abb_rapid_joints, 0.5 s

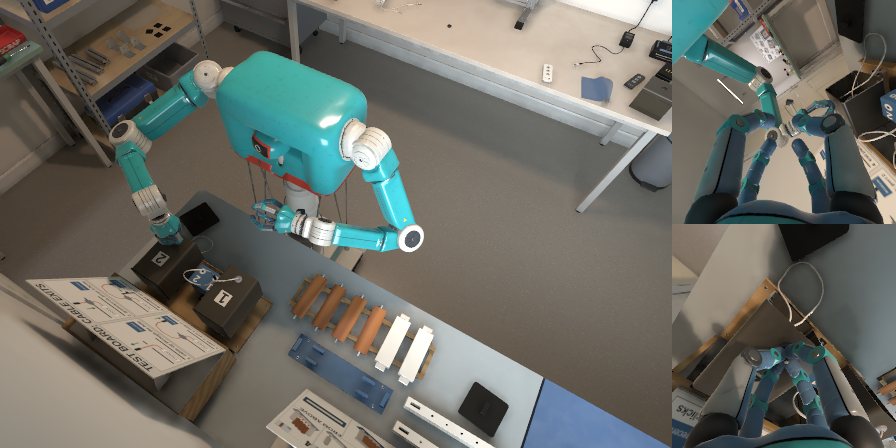R joints 62 39 -54 97 72 -99 -25, 466 -163 186, 0 0 -100, 2 100 0, 3, tips 0 -6 122, 10 0 123, 0 10 123, -6 0 123. L joints 5 37 -26 137 88 -42 -32, 289 51 285, 15 -99 -7, -18 4 -98, 29, tips 0 21 123, 22 0 123, 0 -21 123, -22 0 123. Torso joints 470. Base. Camera 773 596 1337, -46 -26 -85, -51 86 2
T_ROB_R: MoveAbsJ [62.3,39.1,-54.5,96.7,72.2,-99.2,-25.5], vmax, fine, tool0;
T_ROB_R: g_MoveTo 3.0;
T_ROB_R: Set_thumb [0.0,-5.9,122.1];
T_ROB_R: Set_index [9.7,0.0,122.9];
T_ROB_R: Set_middle [0.0,10.5,122.5];
T_ROB_R: Set_ring [-6.4,0.0,123.0];
T_ROB_L: MoveAbsJ [5.0,36.9,-26.5,137.1,87.9,-41.9,-32.4], vmax, fine, tool0;
T_ROB_L: g_MoveTo 29.2;
T_ROB_L: Set_thumb [0.0,21.2,122.7];
T_ROB_L: Set_index [21.8,0.0,123.1];
T_ROB_L: Set_middle [0.0,-21.4,123.1];
T_ROB_L: Set_ring [-22.0,0.0,123.3];
Set_torso [469.5];
Set_base [0.0,0.0,0.0];

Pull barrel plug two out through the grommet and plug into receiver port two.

T_ROB_R: MoveAbsJ [62.4,39.2,-54.4,96.8,72.2,-99.3,-25.4], vmax, fine, tool0;
T_ROB_R: g_MoveTo 0.6;
T_ROB_R: Set_thumb [0.0,-1.9,120.0];
T_ROB_R: Set_index [-1.1,0.0,117.0];
T_ROB_R: Set_middle [0.0,1.5,117.6];
T_ROB_R: Set_ring [0.6,0.0,118.9];
T_ROB_L: g_MoveTo 29.6;
T_ROB_L: Set_thumb [0.0,21.3,122.6];
T_ROB_L: Set_index [22.0,0.0,123.2];
T_ROB_L: Set_middle [0.0,-22.1,123.2];
T_ROB_L: Set_ring [-22.7,0.0,123.2];
